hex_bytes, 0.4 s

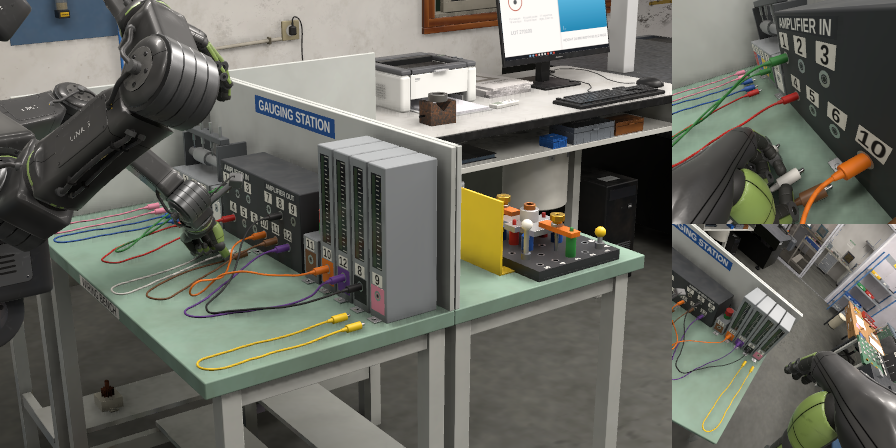R -232 270 1429, 0 100 0, 85 0 53, 96, tips 15 -12 123, 21 106 124, 4 106 125, -13 107 122, -28 104 102. L -248 710 1959, 39 89 21, 44 2 -90, 3, tips 18 -33 107, 19 -59 108, 6 -43 74, -10 -40 66, -22 -39 59. Base. Camera 710, -1 31 95, 100 3 0

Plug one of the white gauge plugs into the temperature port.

80480980280080080000080080080080080080080080080080080080080080080081C7FA7BA800800800FFF80E7607B081588E79F81080D7CD8008007DA80A7F37E6800800800
